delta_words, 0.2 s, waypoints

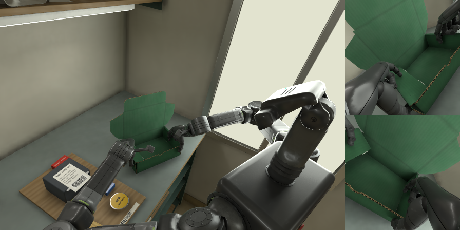R 111 719 752, -6 100 -2, -59 -2 81, 47, tips 14 4 123, 14 90 124, 6 44 74, -10 40 66, -22 39 60. L -79 709 641, 14 97 21, 19 19 -96, 47, tips 11 -6 120, 16 -91 122, 6 -44 74, -10 -40 66, -21 -39 60. Base. Camera 1621, 8 58 81, 99 -14 0

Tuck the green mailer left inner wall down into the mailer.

R right 2 down 11 tipnear 1 tipright 1 close 2t499502500i500500500m500501501r500500500l500500500 L left 2 down 1 near 1 tipaway 4 tipright 7 close 5t504498500i498507500m500500500r500500500l500500500 B500500500
